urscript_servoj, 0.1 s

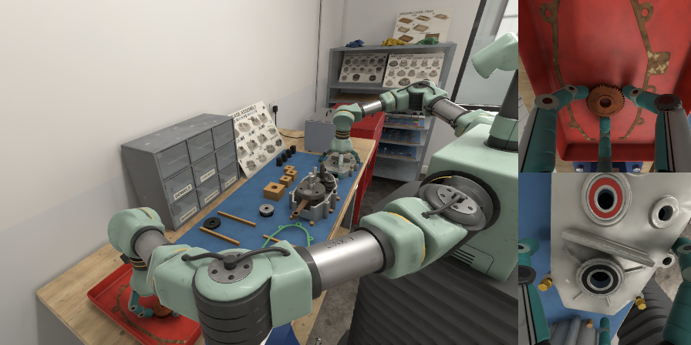R joints 106 34 -117 91 -103 87 18, 544 -213 37, 1 -2 -100, -99 -14 0, 142, tips 0 -99 136, 86 49 135, -85 49 136. L joints 107 80 -116 74 -115 99 -75, 406 637 20, 0 0 -100, 80 -61 0, 57, tips 0 38 147, 31 -17 146, -31 -17 146. Torso joints 353. Base. Camera -47 655 567, 72 -51 -47, -60 -80 -6
servoj([1.8477, 0.6020, -2.0340, 1.5881, -1.8009, 1.5204, 0.3204]) # right
rq_move(0) # right
set_thumb([0.000, -0.099, 0.136]) # right
set_index([0.086, 0.049, 0.135]) # right
set_middle([-0.085, 0.049, 0.136]) # right
servoj([1.8709, 1.3909, -2.0173, 1.2832, -2.0065, 1.7280, -1.3067]) # left
rq_move(153) # left
set_thumb([0.000, 0.038, 0.147]) # left
set_index([0.031, -0.017, 0.146]) # left
set_middle([-0.031, -0.017, 0.146]) # left
set_torso([0.353])
set_base([0.000, 0.000, 0.0000])

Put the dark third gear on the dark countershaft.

rq_move(144) # left
set_thumb([0.000, 0.039, 0.147]) # left
set_index([0.033, -0.019, 0.146]) # left
set_middle([-0.034, -0.019, 0.146]) # left
set_base([0.000, 0.000, -0.0002])
